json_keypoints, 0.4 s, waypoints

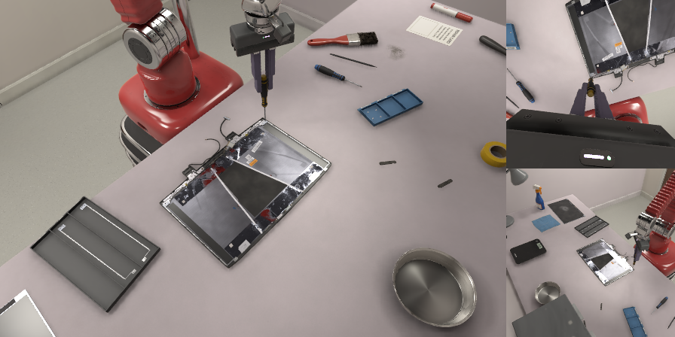R 343 71 135, -3 1 -100, -48 -88 1, 17. Camera 797 -412 720, -43 39 -82, 74 67 -6
{"arm": {"points": [346.2, 70.1, 255.2, 351.4, 87.3, 135.1, 333.8, 54.7, 135.4]}}

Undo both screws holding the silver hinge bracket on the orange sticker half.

{"arm": {"points": [346.4, 71.8, 252.1, 342.8, 84.9, 132.1, 341.4, 56.7, 132.4]}}
